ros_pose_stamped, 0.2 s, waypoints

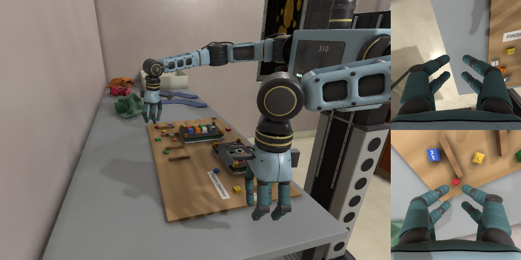R 622 -330 53, 8 -4 -100, 46 89 0, 21, tips 19 -19 131, 19 18 131, -19 19 131, -19 -19 131. L 473 329 92, 0 0 -100, -22 -98 0, 22, tips 19 19 131, 19 -19 131, -19 -19 131, -19 19 131. Base. Camera 693 629 403, -25 -89 -39, -96 27 0
right_pose: {position: {x: 0.6218, y: -0.3299, z: 0.0529}, orientation: {x: 0.238, y: 0.970, z: -0.011, w: 0.044}}
right_gripper: {position: 0.0213}
right_thumb: {thumb_x: 0.0187, thumb_y: -0.0190, thumb_z: 0.1309}
right_index: {index_x: 0.0186, index_y: 0.0184, index_z: 0.1309}
right_middle: {middle_x: -0.0186, middle_y: 0.0190, middle_z: 0.1310}
right_ring: {ring_x: -0.0186, ring_y: -0.0193, ring_z: 0.1311}
left_pose: {position: {x: 0.4735, y: 0.3286, z: 0.0918}, orientation: {x: 0.994, y: -0.110, z: 0.002, w: 0.001}}
left_gripper: {position: 0.0217}
left_thumb: {thumb_x: 0.0187, thumb_y: 0.0193, thumb_z: 0.1311}
left_index: {index_x: 0.0186, index_y: -0.0186, index_z: 0.1308}
left_middle: {middle_x: -0.0186, middle_y: -0.0191, middle_z: 0.1315}
left_ring: {ring_x: -0.0186, ring_y: 0.0191, ring_z: 0.1310}
base: {forward: 0.0000, left: 0.0000, turn_left: 0.000}

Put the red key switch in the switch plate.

right_pose: {position: {x: 0.6177, y: -0.3355, z: 0.0492}, orientation: {x: 0.419, y: 0.907, z: -0.014, w: 0.032}}
right_thumb: {thumb_x: 0.0182, thumb_y: -0.0187, thumb_z: 0.1316}
right_middle: {middle_x: -0.0186, middle_y: 0.0187, middle_z: 0.1312}
right_ring: {ring_x: -0.0186, ring_y: -0.0186, ring_z: 0.1315}
left_pose: {position: {x: 0.4735, y: 0.3285, z: 0.0917}, orientation: {x: 0.994, y: -0.110, z: 0.002, w: 0.001}}
left_thumb: {thumb_x: 0.0186, thumb_y: 0.0194, thumb_z: 0.1313}
left_index: {index_x: 0.0186, index_y: -0.0193, index_z: 0.1309}
left_middle: {middle_x: -0.0186, middle_y: -0.0192, middle_z: 0.1314}
left_ring: {ring_x: -0.0186, ring_y: 0.0192, ring_z: 0.1310}
base: {forward: 0.0000, left: -0.0001, turn_left: 0.000}
